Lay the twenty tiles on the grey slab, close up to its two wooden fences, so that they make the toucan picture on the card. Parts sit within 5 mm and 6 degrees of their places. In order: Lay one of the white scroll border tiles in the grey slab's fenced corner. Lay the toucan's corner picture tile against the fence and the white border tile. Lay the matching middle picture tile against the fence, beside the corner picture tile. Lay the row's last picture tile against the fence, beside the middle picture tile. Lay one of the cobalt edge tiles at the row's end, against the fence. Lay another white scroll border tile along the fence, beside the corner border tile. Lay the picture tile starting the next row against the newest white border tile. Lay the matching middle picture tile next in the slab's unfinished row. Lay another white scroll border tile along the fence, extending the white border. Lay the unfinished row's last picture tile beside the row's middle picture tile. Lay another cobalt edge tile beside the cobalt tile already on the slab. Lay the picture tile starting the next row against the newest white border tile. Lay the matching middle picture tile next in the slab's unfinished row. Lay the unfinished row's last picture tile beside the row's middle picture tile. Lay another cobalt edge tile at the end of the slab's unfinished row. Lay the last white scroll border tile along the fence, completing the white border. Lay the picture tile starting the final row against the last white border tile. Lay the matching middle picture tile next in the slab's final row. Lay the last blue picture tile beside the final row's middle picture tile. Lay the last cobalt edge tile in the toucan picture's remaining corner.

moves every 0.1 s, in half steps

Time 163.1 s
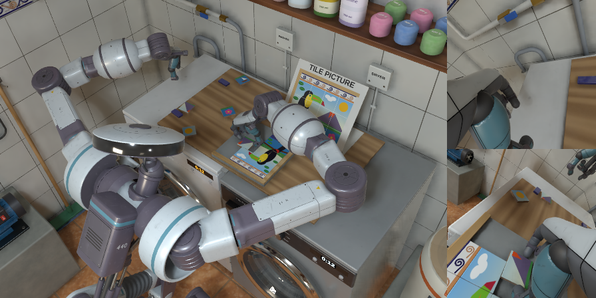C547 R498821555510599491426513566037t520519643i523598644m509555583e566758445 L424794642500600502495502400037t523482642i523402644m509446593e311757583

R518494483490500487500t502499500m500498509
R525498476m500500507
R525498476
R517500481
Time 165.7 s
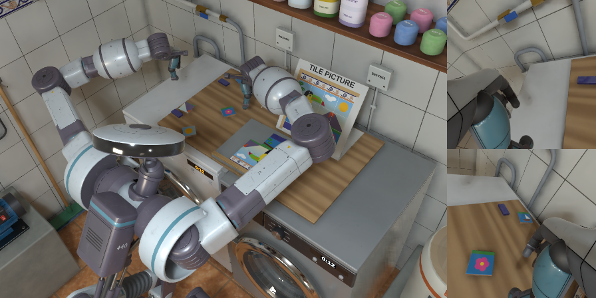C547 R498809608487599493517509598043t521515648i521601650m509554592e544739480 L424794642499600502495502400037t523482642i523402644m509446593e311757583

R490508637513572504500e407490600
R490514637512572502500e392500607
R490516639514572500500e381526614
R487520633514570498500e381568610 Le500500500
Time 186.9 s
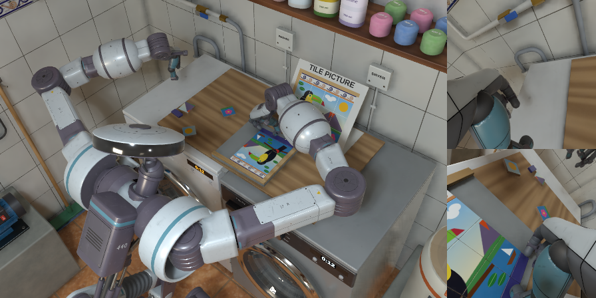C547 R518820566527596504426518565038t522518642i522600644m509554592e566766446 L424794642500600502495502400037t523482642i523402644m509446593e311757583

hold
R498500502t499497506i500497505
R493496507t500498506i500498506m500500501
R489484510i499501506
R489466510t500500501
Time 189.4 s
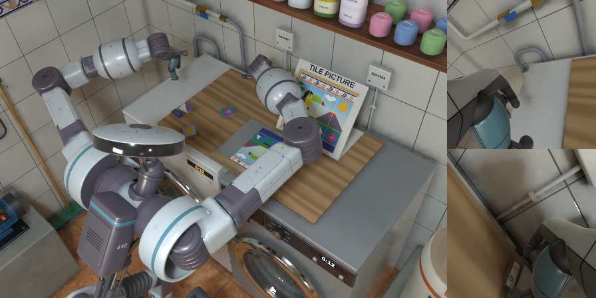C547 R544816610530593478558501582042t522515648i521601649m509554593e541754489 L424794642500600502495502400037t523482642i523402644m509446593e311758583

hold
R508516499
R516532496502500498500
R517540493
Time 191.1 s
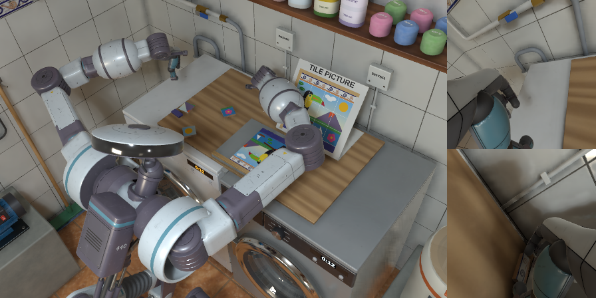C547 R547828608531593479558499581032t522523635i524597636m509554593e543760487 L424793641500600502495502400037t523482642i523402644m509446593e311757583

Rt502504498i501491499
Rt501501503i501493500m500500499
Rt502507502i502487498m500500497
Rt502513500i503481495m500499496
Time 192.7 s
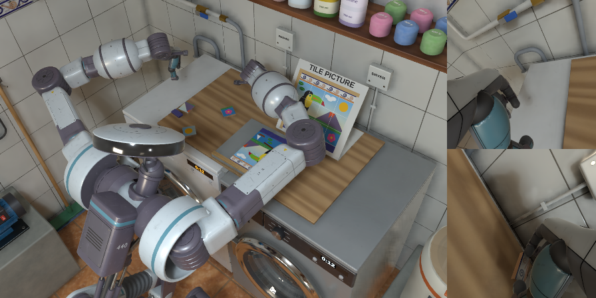C547 R532816609535592484544499590030t523524635i524593635m509555579e543753486 L424794642500600502495502400037t523482642i523402644m509446593e311758583

R379480475498454502500e512482482
R380484467498452502500e515486478
R383486458498450502500e518488473
R387492446500448502500e524496468
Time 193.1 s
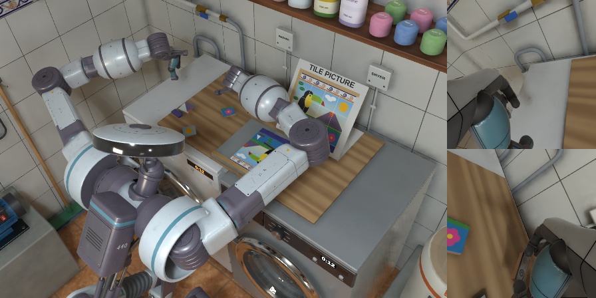C547 R511813604538592494517499599030t523524635i524592635m509555579e546750482 L424794642500600502495502400037t523482642i523402644m509446593e311758583

R395496434498446502500e530500459
R406500421498446502500e535502450
R418500409498446502500e536500444
R430506395498446502500e545508431
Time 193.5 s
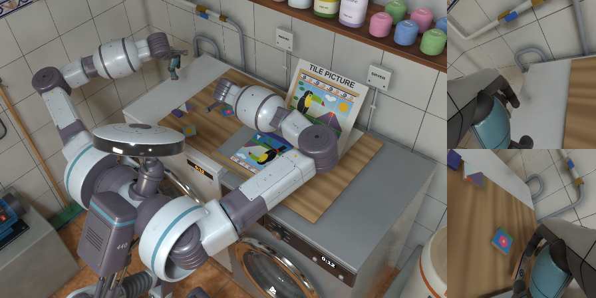C547 R489812589537592510475499597030t523524635i524592635m509555579e552749473 L424793642500600502495502400037t523482642i523402644m509446593e311757583

R441514387498448502500e544512427
R453516386498450502500e545510419
R463518382498452502500e542512415
R469520385498456502500e540510413
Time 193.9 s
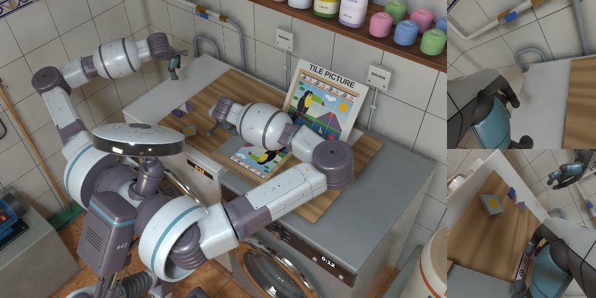C547 R479814570532592521447499585030t523524635i524592635m509555579e560751458 L424794642500600502495502400037t523482642i523402644m509446593e311757583

R474526391496460503500
R481514412496468503500t499508498m500501499
R487514435496476503500
R493506463498486502500
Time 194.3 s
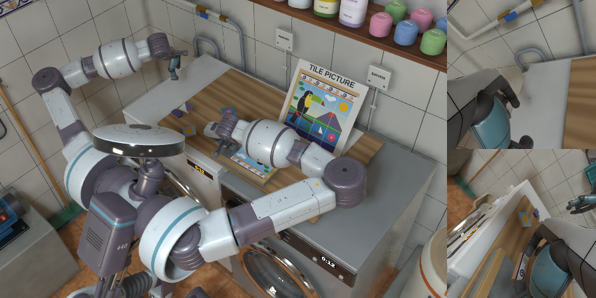C547 R473818550525592528427499569030t522524635i524593635m509556579e566754444 L424794641500600502495502400037t523482642i523402644m509446593e311758583

R498504484
hold
R500500500498500500500
hold
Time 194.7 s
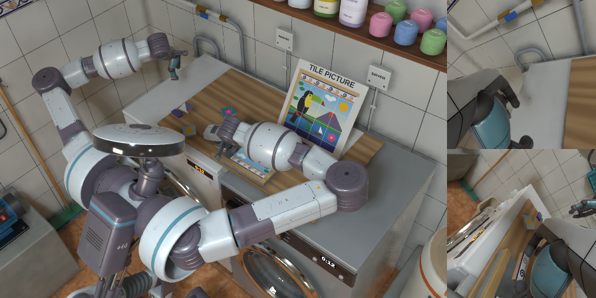C547 R473818547523593529425499566030t522524635i524593635m509556578e566754442 L424794642500600502495502400037t523482642i523402644m509446593e311758583

R500502500
R498512500
R496522501500502500500
R496526501
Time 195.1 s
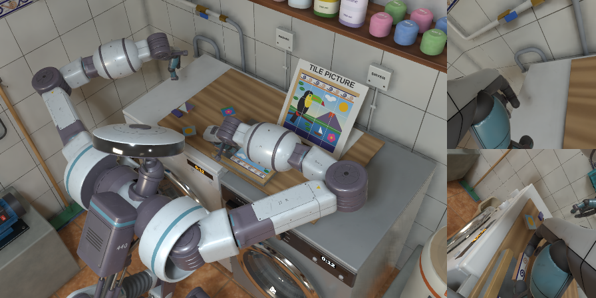C547 R472820547524593528425499566030t522524635i524593635m509556578e566755443 L424794642500600502495502400037t523482642i523402644m509446593e311758583

R498522498e497508507
R495516497
R493510493
R495510493
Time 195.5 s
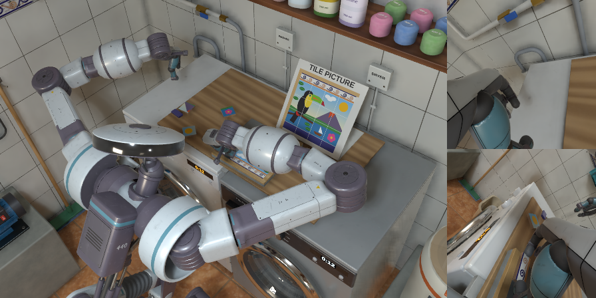C547 R471824546524593528425499566030t522524635i524593635m509556578e566757444 L424794642500600502495502400037t523482642i523402644m509446593e311758583

R497508494
hold
R500506498
hold
hold
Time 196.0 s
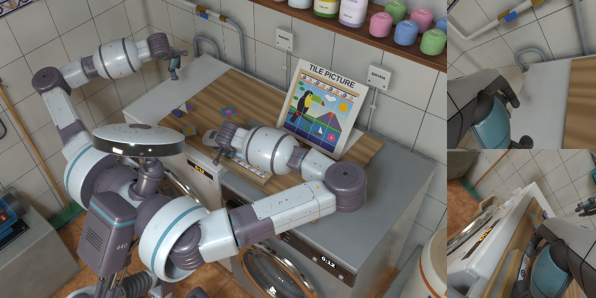C547 R471824546524593528425499566030t521524635i524593635m509556578e566757444 L424794642500600502495502400037t523482642i523402644m509446593e311758583

R500504498t501504499i501496499
R500500498t501500500i500499500
R497496496t500499501i500500501
R497490496t499499501i500500502
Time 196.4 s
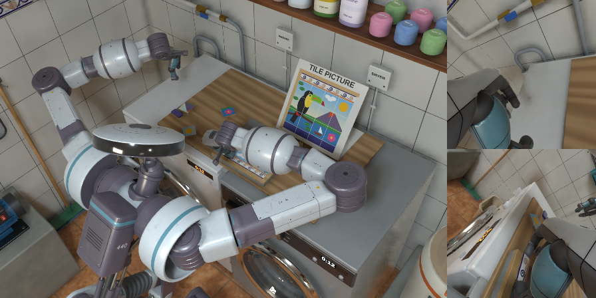C547 R471824545524593528425499566032t521523635i524594636m509556578e566757444 L424794642500600502495502400037t523482642i523402644m509446593e311758583

R498486498t497499503i500500503
R500486500498500498500t498499503i499501503
R503490506493500491500t500496506i498503506m500499505
R503490510486500484500t500497505m500499507
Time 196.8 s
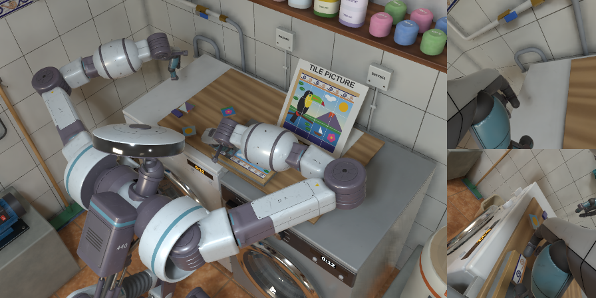C547 R471821546527593526425504566036t519520641i523597642m509555581e565754445 L424794641500600502495502400037t523482642i523402644m509446593e311758583

R505490505483500480500t501498503i499502503m500500507
R507490495483500480500m500500507
R516494482488500488500t503500500m500500507e492462503
R525496474t503499500m500499505
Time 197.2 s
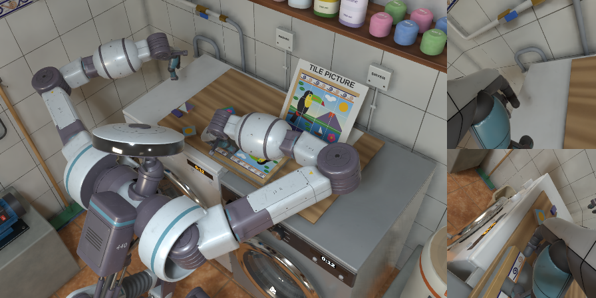C547 R474820544537591517426518565037t521519643i522598644m509555591e562746451 L423794642500600502495502400037t523482642i523402644m509446593e311758583

R524500472
R517500479m500500501
R510500486
R507500491
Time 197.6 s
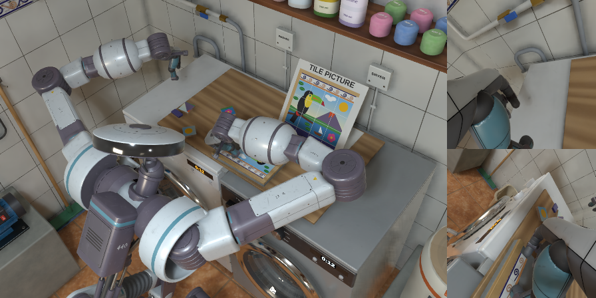C547 R477820540537592517426518565038t522518643i522598644m509554592e564746445 L424794642500600502495502400037t523482642i523402644m509446593e311758583

hold
hold
hold
R495498505t499497505i500498505
R487490510t499498505i499498506
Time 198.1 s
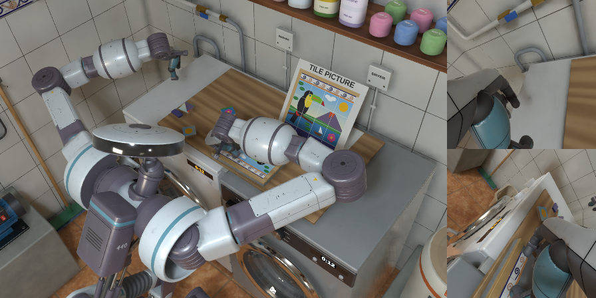C547 R477819540537592516426518565039t522517644i522599645m509555592e564746445 L424794642500600502495502400037t523482642i523402644m509446593e311758583

R485472510i499501507m500500501
R486458512500502500500t500501501i499503503
R475466526499510504500i500502500e483476533
R458484543496522513500e472486561
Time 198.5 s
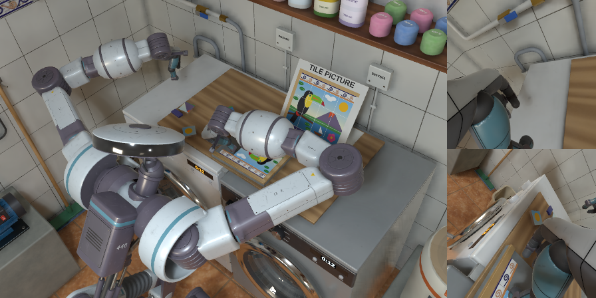C547 R474814542537592516427518566041t522517648i521601651m509554593e562742449 L424794642500600502495502400037t523482642i523402644m509446593e311758583

R440490563493534519500t500498501e462490584
R428486577493540523500e457498593
R421486582496542525500e451504596
R421492580498544527500e452514590
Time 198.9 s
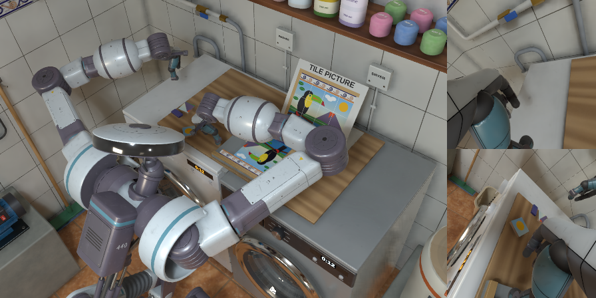C547 R462811554527596504442513580042t522515649i521601650m509555593e553741467 L424794642500600502495502400037t523482642i523402644m509446593e311758583

R420500578500544526500e450518586
R422508578502542526500e453526580
R428518573504538526500e456530571
R438520564505534521500
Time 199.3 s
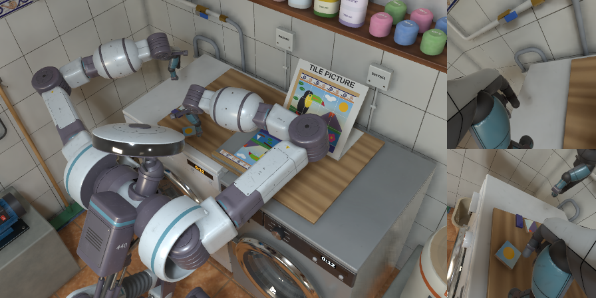C547 R444812572507600497470505595043t522515649i521601650m509555593e543745484 L424793642500600502495502400037t523482642i523402644m509446593e311757583

R454524545506524515500
R470518531506516511500
R486512514
R497504505502504502500
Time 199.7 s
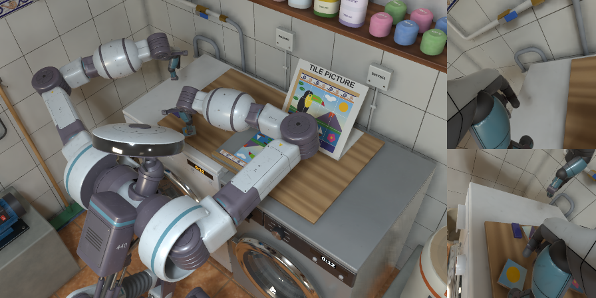C547 R437816579499600498482501598043t522515649i521601650m509555593e539750490 L424794642500600502495502400037t523482642i523402644m509446593e311757583

hold
hold
hold
R500516500502498500500
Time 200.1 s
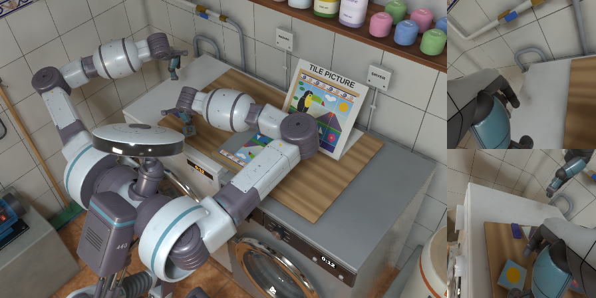C547 R437816579499600499483501598043t522515649i521601650m509555593e539750491 L424794642500600502495502400037t523482642i523402644m509446593e311757583

R502532500
R502538500
R500532500e502516502
R498526500e500508502
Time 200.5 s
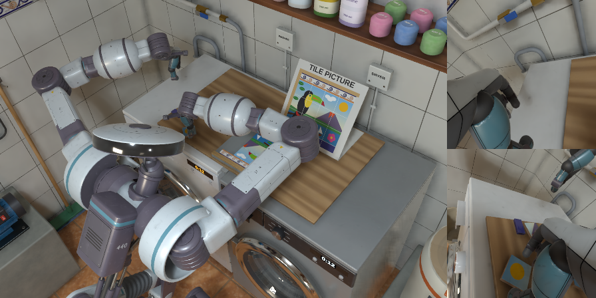C547 R437822579499600500482500598043t522515649i521601650m509555593e539754491 L424794642500600502495502400037t523482642i523402644m509446593e311758583

R498522500
R500512500
hold
Rt499500500
hold
Ri500500499
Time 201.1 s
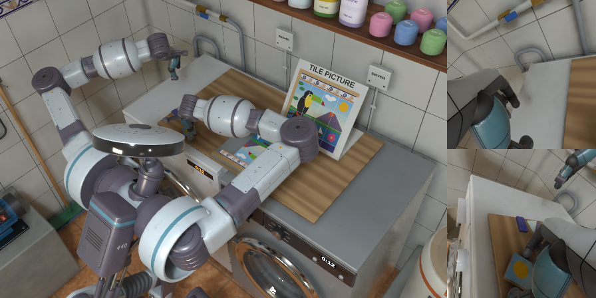C547 R437825579499600500482500598042t521515648i521601650m509555593e539755491 L424794642500600502495502400037t523482642i523402644m509446593e311758583

R502512500t501503494i501497494
R502524502t502505491i502496492
R502534502t502506491i501496492
R500536502t502506491i501496492
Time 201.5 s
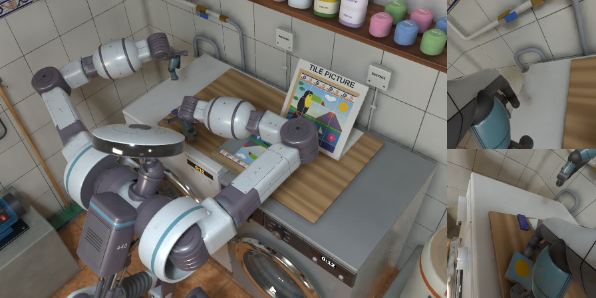C547 R437827579499600499482500598036t522519640i523597642m509555593e539757491 L424793641500600502495502400037t523482642i523402644m509446593e311758583

R500534502t502506493i502495493
R500534502i501493496
R500530500t500499502i500497500
Rt500504503i501491500m500500498
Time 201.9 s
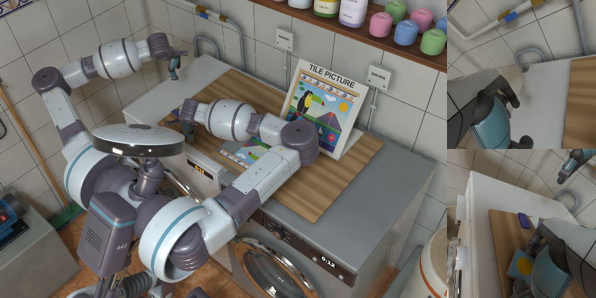C547 R437829579499600501482499598031t524524633i524596635m509555593e539759491 L424793641500600502495502400037t523482642i523402644m509446593e311758583

Rt501510501i502485498m500499496
R500526498498498500500t501516499i503481496
Rm500500496
Rt502516497i503482495m500500496
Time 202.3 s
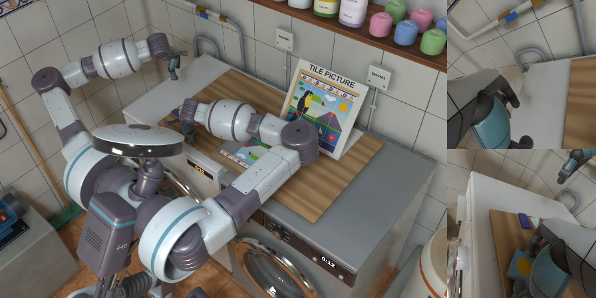C547 R437829579498600501482499598029t523525633i524594635m509554589e539759491 L423793641500600502495502400037t523482642i523402644m509446593e311758583

R500524500t502514498i503483496m500500496
R500508500t501512499i502486497m500500496
R500490500t501511499i501487497m500500496e500484498
R500478500t501509499i501488498m500500496
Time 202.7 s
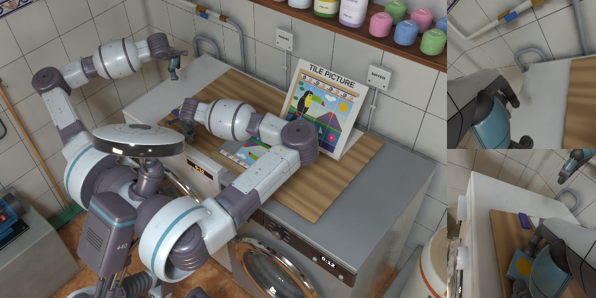C547 R437829579499600500482500598029t523524634i524593635m509554583e539758491 L424794642500600502495502400037t523482642i523402644m509446593e311758583

R500468498i501490498m500500496
R500462498t501507498i501492498m500501497
R506456497500498500500
R528460486500488500500m500502499
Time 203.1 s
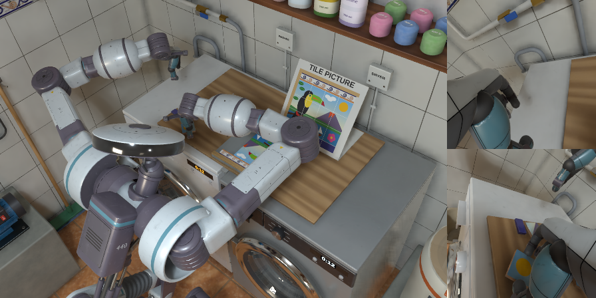C547 R437822579499600500481500598030t524524634i524593635m509555579e539754490 L424794642500600502495502400037t523482642i523402644m509446593e311757583

R554466468500476500500m500501499e550484438
R588474449500462500500e573490405
R606480438500452500500e582504385
R617492432498448500500e583524375
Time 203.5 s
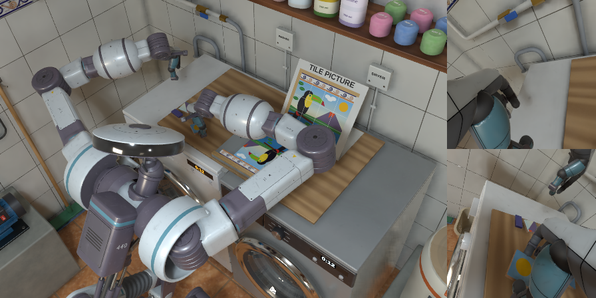C547 R448816572499600500463499593031t524524634i524593635m509556578e552752474 L424794642500600502495502400037t523482642i523402644m509446593e311758583

R616502433498448502500e570536381
R606512440498452502500
R593518446498456502500
R573516459498466500500
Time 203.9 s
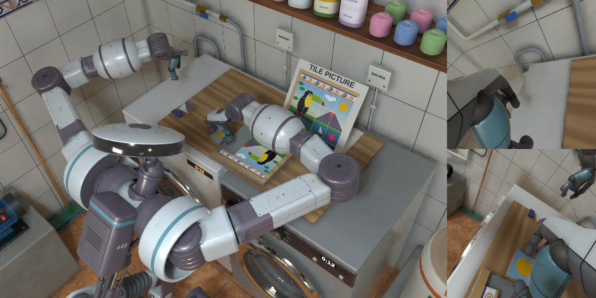C547 R472817557498600501431498573031t524524634i524593635m509556578e564761452 L424794642500600502495502400037t523482642i523402644m509446593e311757583

R551508472498476500500
R526504486
R509502495
hold
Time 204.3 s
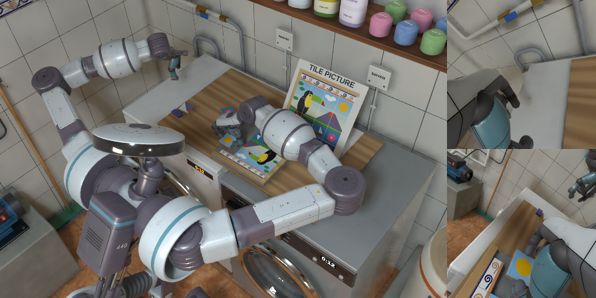C547 R479818554498600500424498565031t524524634i524593635m509556578e566765447 L424794642500600502495502400037t523482642i523402644m509446593e311757583

hold
hold
R498514502e499498504
R497528505
